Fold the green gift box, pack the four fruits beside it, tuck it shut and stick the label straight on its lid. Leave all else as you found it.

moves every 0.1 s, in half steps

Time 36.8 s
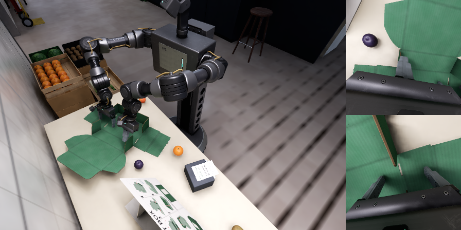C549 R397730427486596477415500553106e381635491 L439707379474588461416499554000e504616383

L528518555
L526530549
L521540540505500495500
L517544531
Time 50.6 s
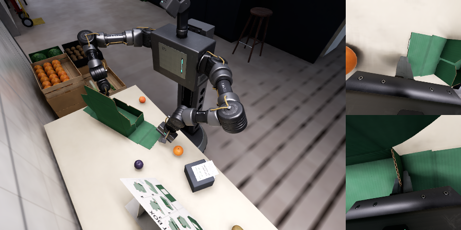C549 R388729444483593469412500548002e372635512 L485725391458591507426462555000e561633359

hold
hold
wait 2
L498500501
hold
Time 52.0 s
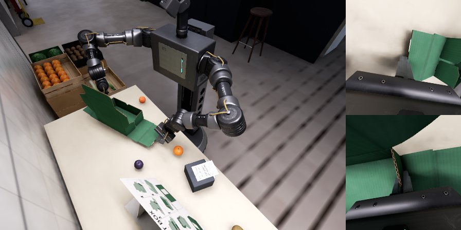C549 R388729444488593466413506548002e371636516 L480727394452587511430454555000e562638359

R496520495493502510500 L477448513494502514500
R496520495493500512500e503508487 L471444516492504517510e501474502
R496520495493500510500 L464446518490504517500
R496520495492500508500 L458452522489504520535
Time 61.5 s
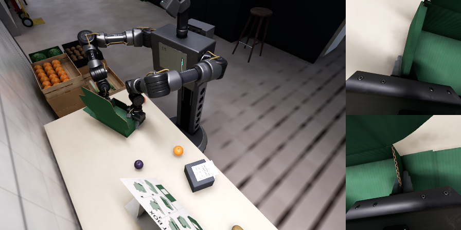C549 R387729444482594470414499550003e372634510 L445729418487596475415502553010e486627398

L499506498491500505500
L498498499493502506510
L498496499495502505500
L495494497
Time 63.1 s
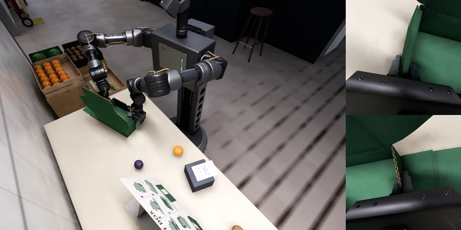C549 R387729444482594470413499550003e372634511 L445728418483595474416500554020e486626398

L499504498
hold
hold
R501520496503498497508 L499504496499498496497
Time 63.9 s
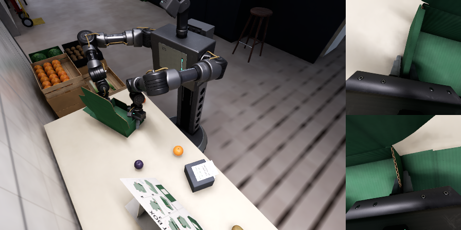C549 R387729444484595473413500550003e373634510 L446728417487595472415504552015e485626400

L501520496496500501497
L501528498496500501500
L501534496496498499497
L503534495494498500500
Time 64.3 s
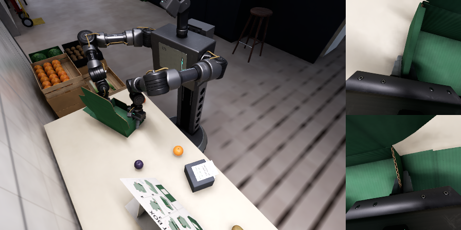C549 R387729444484595473413500550003e373634509 L445729418486595473415503552011e485626399

hold
R501518496 L502532493
hold
R501516498501500498527 L500530492490498503495
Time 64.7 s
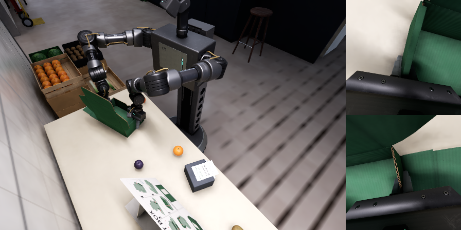C549 R387729444484595473413500550003e373634509 L445729418487596474415502552010e485626399

R502510501501504498500 L498524494495500504495
R504498507499506498500 L496518495497502505495
R510474512 L496516495
R511444516500502500500
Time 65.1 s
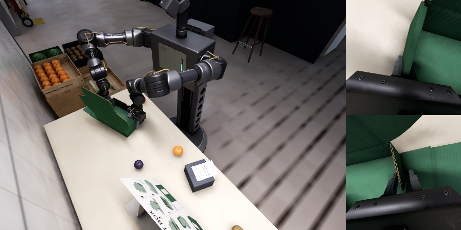C549 R388728446484595473415500552030e372633511 L445729418486596475415500552009e486626398

R512418522e502436522
R506410529502500499470e501430535
R478424539501500498500e494450562
R445450548499500496500e486476593 L498516494495500504500
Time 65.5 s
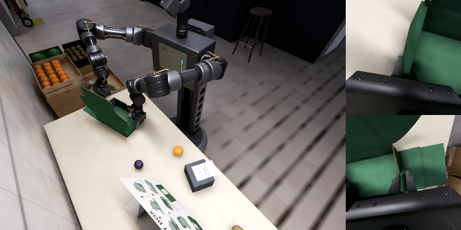C549 R389711452484595473415500552015e372621519 L445729418485596476415500552009e486626398

R419476554498498494500e485500604
R409494554498498492500e489510603
R409506552499498490500
R411514552499496488500
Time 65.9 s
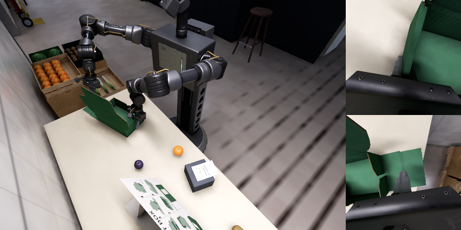C549 R369708464490595471414506551000e370622539 L445729418485596476415500552009e486626398

R414524549497494480500
R418536548496494470500
R434550539494492464500
R448560529494492464500 L496516493495500504500
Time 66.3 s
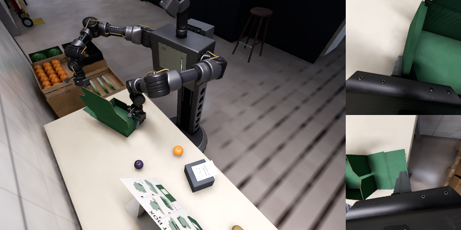C549 R355716474512594468415527546000e369630550 L445729418485596476415500552009e486626397

R471564514494494471500
R490558503496496478500
R499536498497498488500
hold
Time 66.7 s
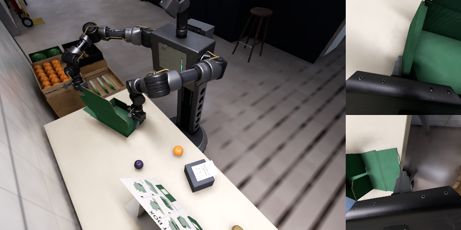C549 R352725475525591466419539543000e368637546 L445729418485596476415500553009e486626397

hold
hold
R499502496
hold
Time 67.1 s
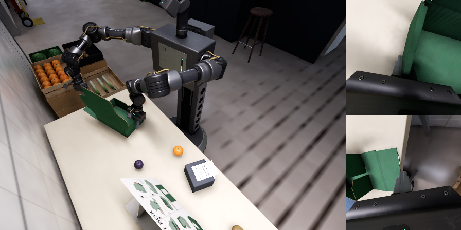C549 R352725475525590466419539543000e368637546 L445729418485596476415500553009e487626397

R499504496
R498504494
R498504494
hold
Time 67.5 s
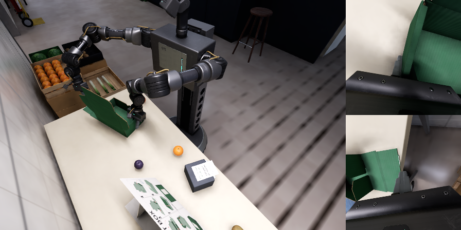C549 R352725475525590466419539543000e368637546 L445729418485596477415500553009e487626397

hold
R499504498
R505514495498498494500 L498514494496500509500
R512522492495498491500 L498514494499498513500
R521520486493498490500 L498514494500498515500
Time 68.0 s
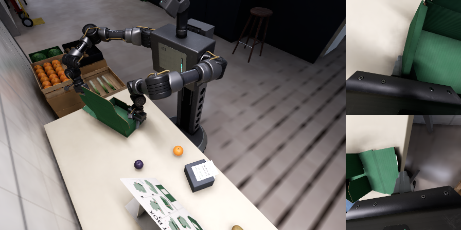C549 R354728474529589464420543541000e368639545 L445729418482596479415496552009e488626395

R526508482493500491500 L496514495497500513500
R523486485493500496500 L496514495496500507500
R519464486489498499500 L496514495492500502500
R522448481484496500500 L495514495489498499500
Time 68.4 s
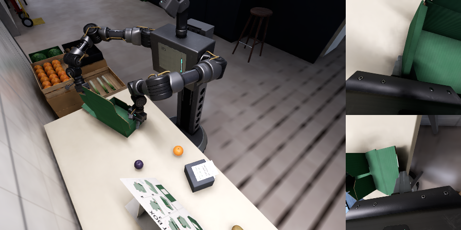C549 R357725472531586460421547540000e368639549 L446729418481596479415495553009e489626394

R530446479481496499510e505484540 L495514497489500499500
R532446474479496500500 L495514495492500500500
R536452471478494502535 L495516495492500502500
R540464466479494500500
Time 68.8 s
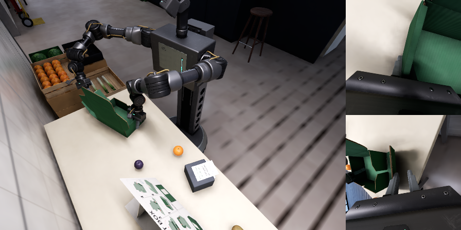C549 R364713467531579447419551529030e370637556 L445729418486596477415500553009e487626397

R544480463484496494532
R552488456489494491500
R556486453492496492514
R563486451494496493500
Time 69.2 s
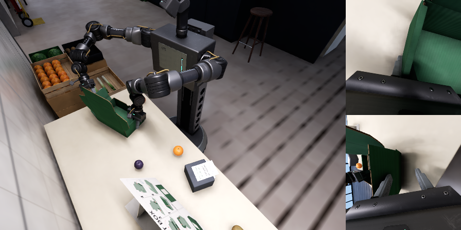C549 R373710460536574443421557523062e370639556 L445729418486596477415500553009e487626397

R570486447496496493500
R575494448499498498500e496496464
R572502451504502505500
R562512460508508514500
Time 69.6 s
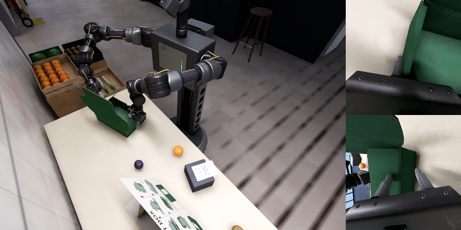C549 R387709450537573443421557522061e369638550 L445729418485596477415499553009e487626397

R555520466514510521500
R542530478518512528500
R525532487521514530493
R511528495518514528500
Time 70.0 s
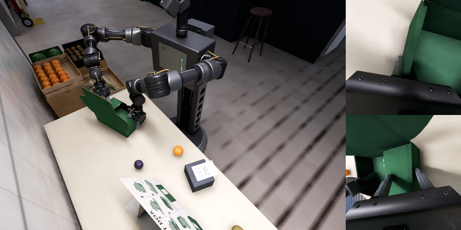C549 R396713446518584449415540535063e368636538 L445729418486596476415500553009e487626397

R506524500517512524500
R509524504517510522500
R509522504516510520500e511478428
R507520504518510520500
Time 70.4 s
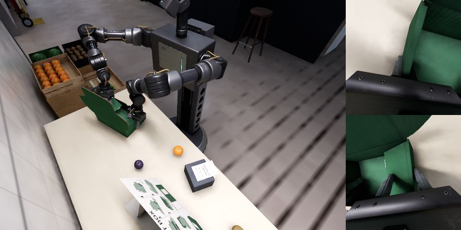C549 R396716446495591459413516547056e369631525 L445729418486596477415500553009e487626397

R505522505517510518486
R502536506516506512500
R504552505515502502490
R503566503513500494495
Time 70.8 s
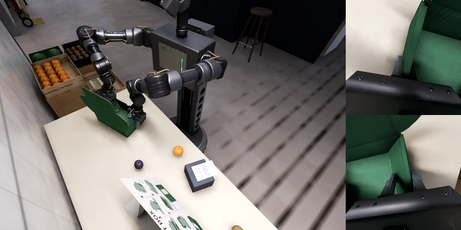C549 R395720448483593467415503552040e372629513 L446729418486596477415500553009e487626397

R502566501512500492485
R497546503510500497500
R489522505509502502490
R481504507508502506490
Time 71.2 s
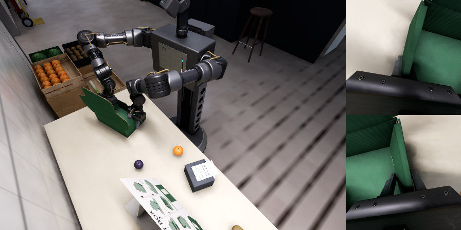C549 R395728449483595474415500553036e373634509 L446729418485596477415500553009e487626397

R478500510506502507460
R481500507504502505500
hold
hold
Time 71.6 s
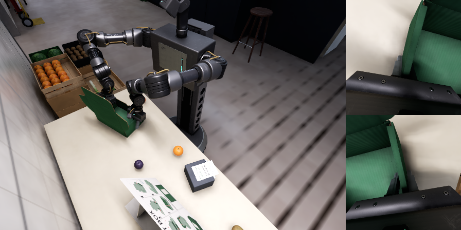C549 R393728450483595475416499554017e373633510 L445729418485596477415500553009e487626397

hold
hold
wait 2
R500506500504502505497
R497510503
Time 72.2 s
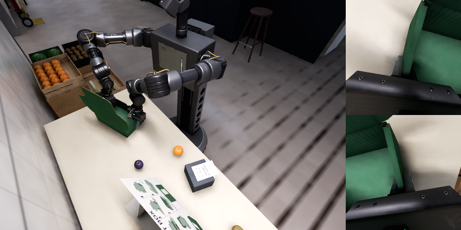C549 R392728451483595475416499554009e372633511 L445729418486596477415500553009e487626397

R497516505
R495524504
R497534503504502505509
R497540503
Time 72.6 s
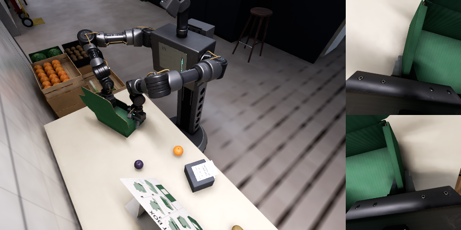C549 R392729451482596477416498554011e372634510 L445729418485596477415500553009e487626397

R496536501499502504509
hold
hold
R497518497493500504490e499510502 L496510495493500504500
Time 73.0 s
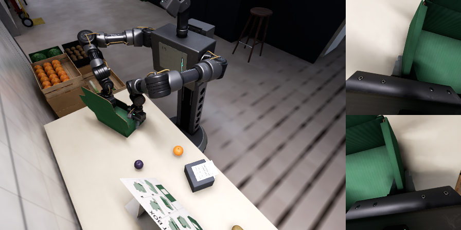C549 R392729451484596479416498554011e373634510 L445729418485596477415500553009e487626397

R500508492490500501500e498502507 L498506492493502504500
R498506478e500502500 L494506477
R495506460492502502500e505506482 L490506457493504504500
R491508438 L486508433
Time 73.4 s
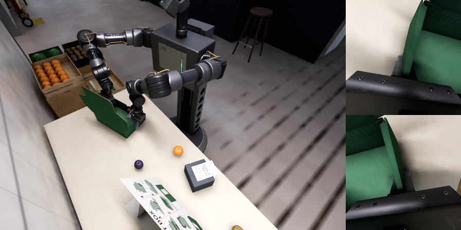C549 R392729449485596477417500555009e373633508 L445729415485596476416500554009e488626395

R487508425495502504500 L481508418497504503500
R486508419495502504500 L480508412497504503500
R486508419495502504500 L478508413495504504500e522502475
R486508419494502502500 L478508413495504504500
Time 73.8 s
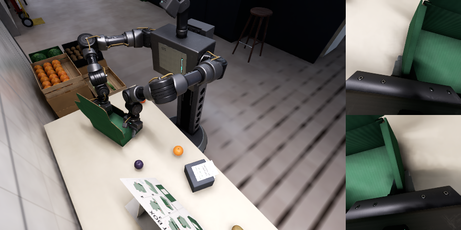C549 R390729436484596478418500557009e377634498 L442729401484596477417500556009e494626389

R486508419494504502500 L478508413495504504500
R487510416 L479508410497504503500e524522473
R488510418495504504500 L480508412497504503500e524528473
R489510430 L484508426
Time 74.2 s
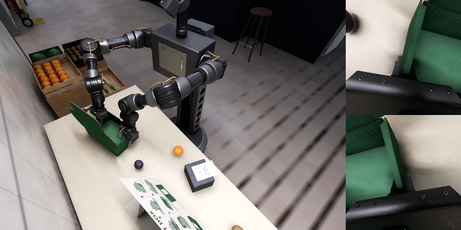C549 R387729419484596478420500560009e384636487 L438729383483596477419500559009e499629384

R491508446 L486508444495502504500
R494508471 L489508468
R496510487
hold
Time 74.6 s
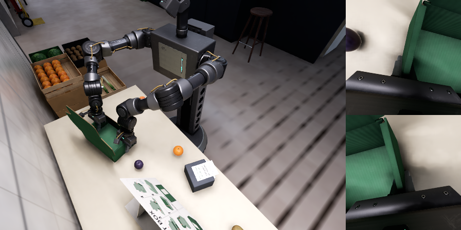C549 R386729413483596478420500561009e387637482 L437729376482596477420500560009e500630382

hold
R499502496500500500500
hold
hold
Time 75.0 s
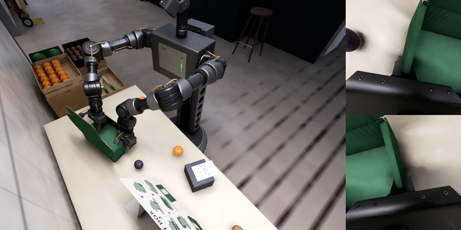C549 R386729413483596478421500561009e387636482 L437729376483596477420500560009e500630382

R499502498 L496508495
R500500500500500500500
hold
hold
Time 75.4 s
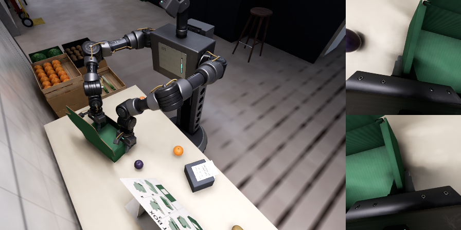C549 R386729413483596478421500561009e387636482 L437729376483596477420500560009e500630382

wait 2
R499504496498498501540 L497506497497498503540
R499502496494498502540 L497502497497498503540
R505480503495498504540 L503480503497500503540
R510450514499500502540 L510450512496500501540
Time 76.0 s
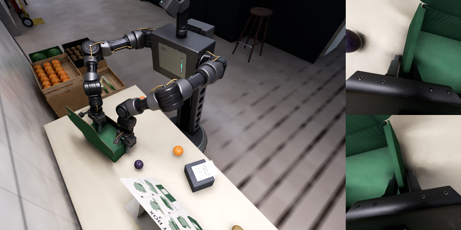C549 R387728413483596476420500560034e386636483 L437728376482596477420500560032e500629382

R520410526499500502530 L518412520496498501532
R534388540500500500500 L530390519498498501514
R557406563507496496500 L552408486502500499500
R578440580516490491500e497444526 L568442446505500496500e575452465
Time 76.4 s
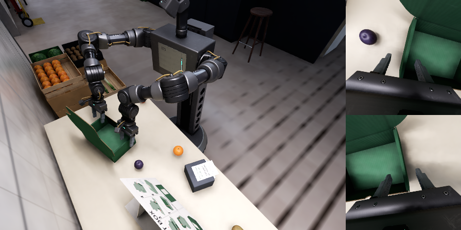C549 R392711419482595476420500560064e384623489 L441711379481595475420500560064e508615380

R595476590522488488500e506446515 L577478412507500494500e583476456
R603496596523486487500e510454506 L577500402507500494500e579496457
R605504602525486487500e508472500 L568508415507500496500e566506463
R603504602523486487500e509488493 L549506439
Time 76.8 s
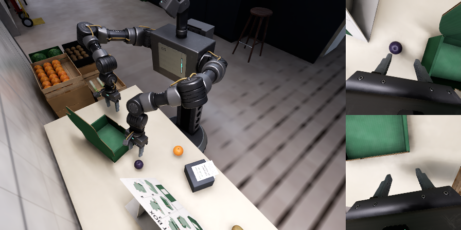C549 R413706440492599490414498552064e385614492 L458707360485597480420500560060e523612371

R606504604523486485500e509492489 L526502466501500498500
R606504604525488485500e514496482
R603504602525488485500e518500474
R600504599523488487500e520504467
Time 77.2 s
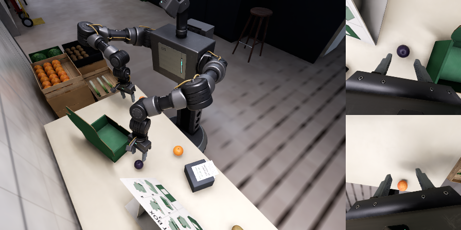C549 R435706460502600505410499544064e387613488 L461707355486597481420500560060e526613370

R588502584520488488500e522504467
R568502566516490491500
R539502537510494493500
hold
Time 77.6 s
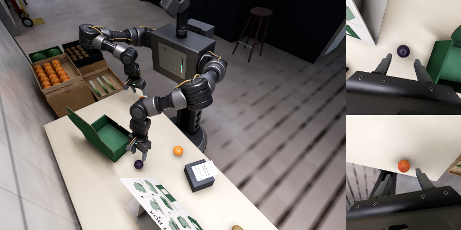C549 R448706474506599516407500537064e391613483 L461707355486597481420500560060e526613370

R502500501
R500500500
hold
hold
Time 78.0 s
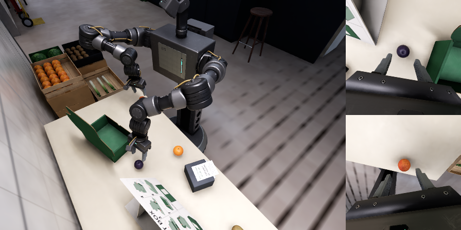C549 R448706474507598516407501537064e391613483 L461707355486597481420500560060e526613370

R501500502 L502500499
R503498503 L502498501
R503498503
hold
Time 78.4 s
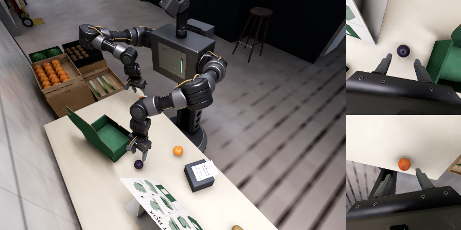C549 R449706474507598516407501537064e391613483 L461707356486597481420500560060e527613370

hold
hold
R500534506 L499534496500500500504
R501570510 L496568493
R501590512 L492590488
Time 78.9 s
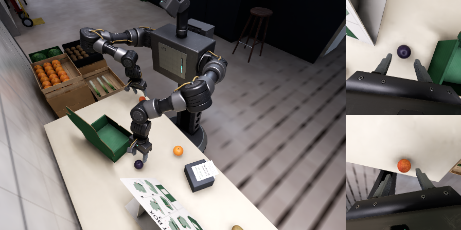C549 R449713476507598516407501537064e391620481 L461713355486597481420500560061e525617369

R503584510 L487582483
R505570511 L490570488
R505552511 L493548491
R502528508 L497526497
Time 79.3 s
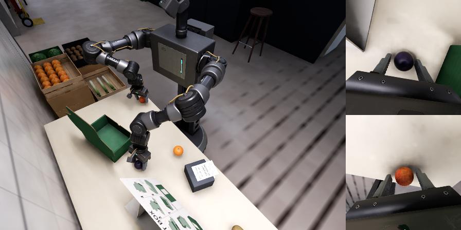C549 R450727478507598517407501537064e391635477 L459728352486597481420500560064e521628369

R501510504 L499510498
R500500500
R500500500500500500497 L500498500500500500497
L500498500
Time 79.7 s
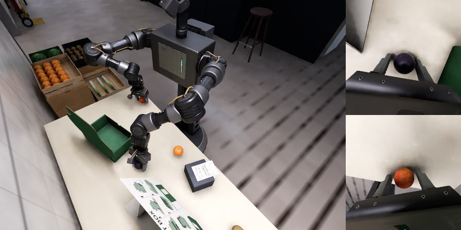C549 R450729478507598516407501537064e390636477 L459729352486597481420500560064e521629369

L500498500500500500497
R500500500500500500497
L500500500500500500497
R500498500500500500497
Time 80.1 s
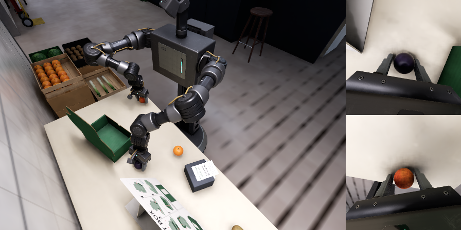C549 R450729478507598517407501537059e390636477 L459729352486597481420500560055e521629369

L501500502500500500497
R500500500500500500497
L500500500500500500497
R500500500500500500497
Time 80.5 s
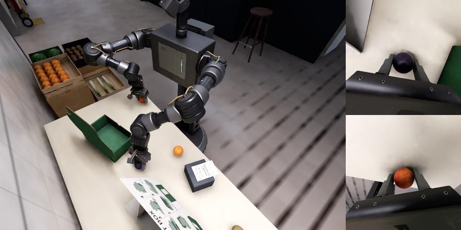C549 R450729478507598517407501537053e390636477 L459729352486597481420500560050e521629369

L500500500500500500497
R500500500500500500497
hold
R500500500500500500497 L500500500500500500497
hold
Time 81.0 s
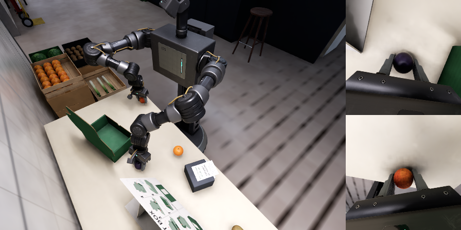C549 R450729478507598517407501537047e390636477 L459729352486597481420500560048e521629369

hold
R500500500500500500497
L500500500500500500497
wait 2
R499476496e504470501 L504470505
R497448490e504440505 L508438512e517450501
